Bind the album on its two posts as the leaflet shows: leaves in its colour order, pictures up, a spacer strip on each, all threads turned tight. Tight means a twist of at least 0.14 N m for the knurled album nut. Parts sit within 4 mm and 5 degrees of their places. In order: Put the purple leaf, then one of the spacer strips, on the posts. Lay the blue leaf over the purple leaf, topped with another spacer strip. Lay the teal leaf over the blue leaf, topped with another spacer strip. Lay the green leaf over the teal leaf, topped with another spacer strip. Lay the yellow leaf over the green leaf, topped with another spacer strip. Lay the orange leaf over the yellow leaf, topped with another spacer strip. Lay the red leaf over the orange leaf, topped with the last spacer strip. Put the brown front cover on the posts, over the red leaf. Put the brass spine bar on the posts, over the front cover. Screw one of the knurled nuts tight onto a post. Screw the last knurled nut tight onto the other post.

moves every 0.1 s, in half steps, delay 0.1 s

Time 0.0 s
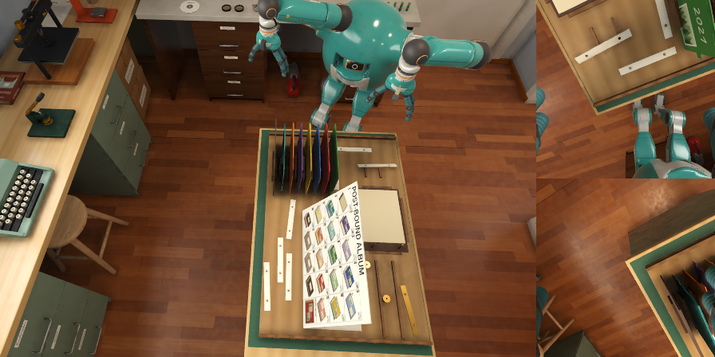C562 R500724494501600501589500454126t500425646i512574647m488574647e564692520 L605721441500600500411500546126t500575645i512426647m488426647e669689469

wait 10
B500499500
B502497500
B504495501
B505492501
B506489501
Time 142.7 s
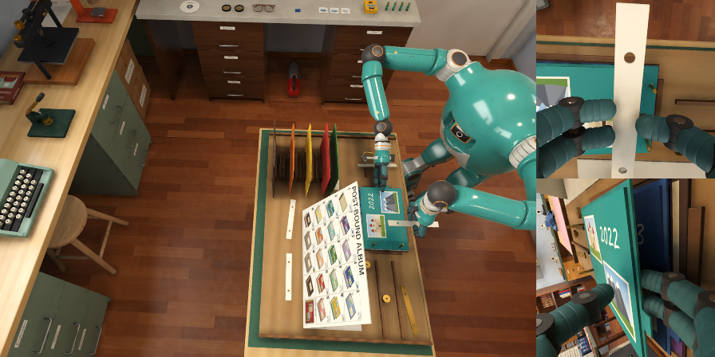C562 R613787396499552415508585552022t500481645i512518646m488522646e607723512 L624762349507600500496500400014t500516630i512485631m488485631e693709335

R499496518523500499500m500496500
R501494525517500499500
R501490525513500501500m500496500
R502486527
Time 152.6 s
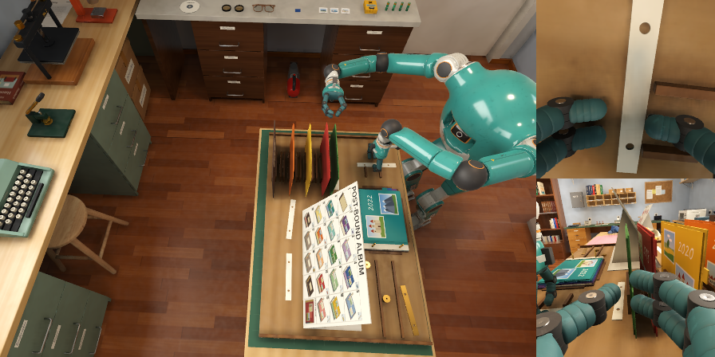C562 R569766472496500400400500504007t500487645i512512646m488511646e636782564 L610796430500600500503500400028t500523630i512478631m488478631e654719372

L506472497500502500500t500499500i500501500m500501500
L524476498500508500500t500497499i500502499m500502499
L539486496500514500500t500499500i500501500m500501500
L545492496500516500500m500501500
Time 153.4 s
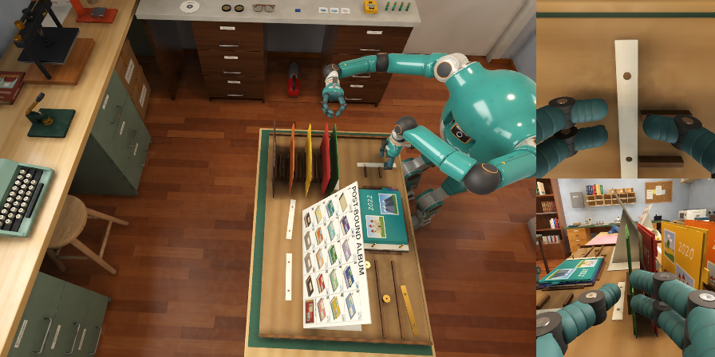C562 R569766472496500400400500504007t500487645i512512646m488511646e636782564 L620791429499600500492500400025t500522630i512479631m488479631e658714367

hold
L499490499499514499500
L497482500499532499500
L493486502501550499500
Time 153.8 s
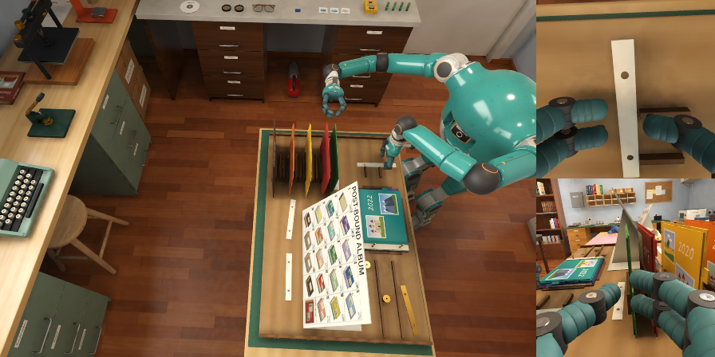C562 R569766472496500400400500504007t500487645i512512646m488511646e636782564 L620788429500600500481500402025t500522630i512479631m488479631e658714367

L492496500501566499500e499506499
L490502499500574500500
L490502499500576500500
L492502500500576500500
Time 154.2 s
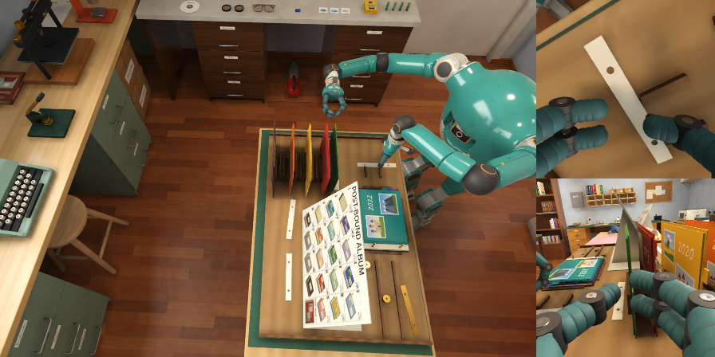C562 R569766472496500400400500504007t500487645i512512646m488511646e636782564 L618788429500600500434500424025t500522630i512479631m488479631e657716367

L492500500501578501500
L492500500501578501500
L491500497500578500500
L492502500500578500500
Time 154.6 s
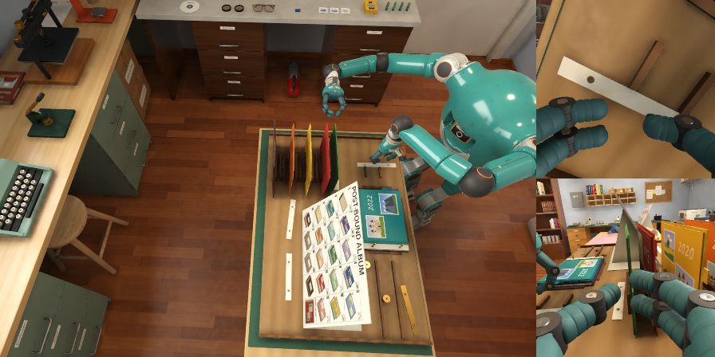C562 R569766472496500400400500504007t500487645i512512646m488511646e636782564 L616788429501600500404501473025t500522630i512479631m488479631e656720366

L492502500500576500500e495508506
L490500499500576500500
L490500499500578500500
L492502500500578500500
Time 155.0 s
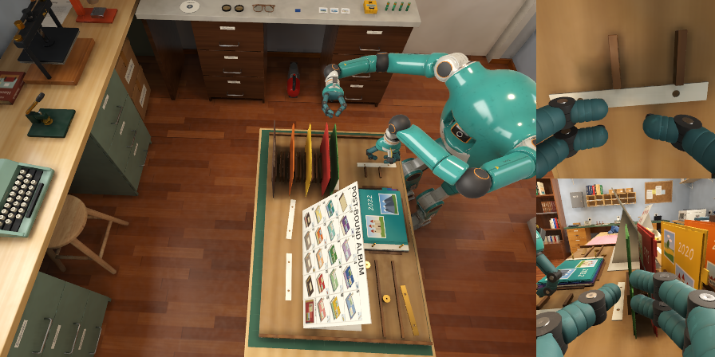C562 R569766472496500400400500504007t500487645i512512646m488511646e636782564 L614788428501600500404501529025t500522630i512479631m488479631e655722367

L492500500500578500500
L492500500501578501500
L490502499501578501500
L491502497500576500500e497504503
